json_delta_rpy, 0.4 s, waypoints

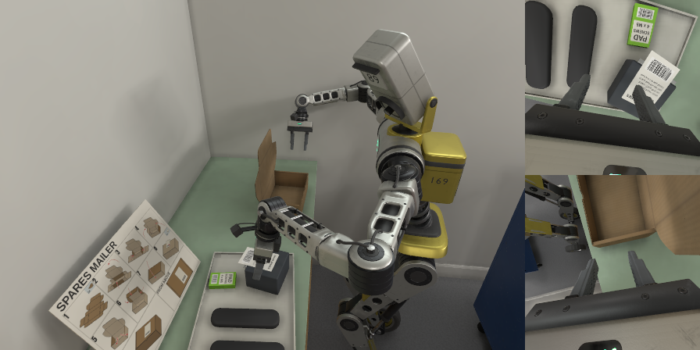R 438 -323 964, -3 44 -90, 100 7 0, 49. L 407 371 925, 23 5 -97, 23 -97 0, 70. Base. Camera 155 1002 1641, 28 -81 -52, -95 -30 -5

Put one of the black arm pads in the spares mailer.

{"right": {"position": {"x": 0.0, "y": 0.0, "z": -1.0}, "rotation": {"roll": -0.1, "pitch": 0.1, "yaw": -0.2}}, "left": {"position": {"x": -0.6, "y": 82.5, "z": -23.8}, "rotation": {"roll": 0.0, "pitch": 1.0, "yaw": 1.2}}}
